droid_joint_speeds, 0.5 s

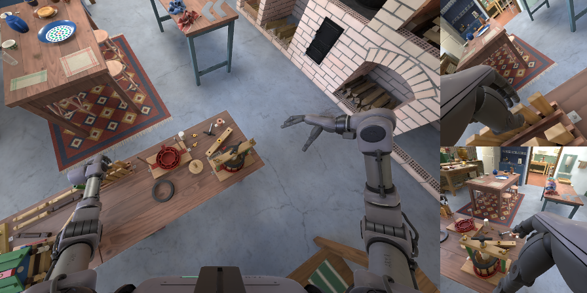R joints 16 47 116 84 -86 9, 461 -291 459, -25 42 -87, 86 52 0, 96, tips 15 -12 123, 26 105 124, 5 106 125, -16 106 122, -40 102 103. L joints 10 37 49 35 -30 8, 434 664 123, 1 0 -100, -87 -50 0, 21, tips 15 -29 124, 22 -64 125, 5 -64 125, -11 -40 66, -27 -38 60. Torso joints 694. Base. Head 0 69. Camera 216 0 981, 36 0 -93, 0 -100 0

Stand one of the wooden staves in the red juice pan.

[0.00, 0.00, 0.00, 0.00, 0.00, 0.00, 0.00, 0.000, 0.000, 0.000, 0.000, 0.000, 0.000, 0.000, 0.000, 0.000, 0.000, 0.000, 0.000, 0.000, 0.000, 0.000, 0.08, -0.03, -0.14, 0.04, 0.06, -0.11, 0.93, 0.000, -0.008, 0.000, -0.001, 0.014, 0.000, 0.000, 0.012, 0.000, 0.000, 0.000, 0.000, 0.000, 0.000, 0.000, 0.000, 0.000, 0.000, 0.000, 0.00, 0.00]
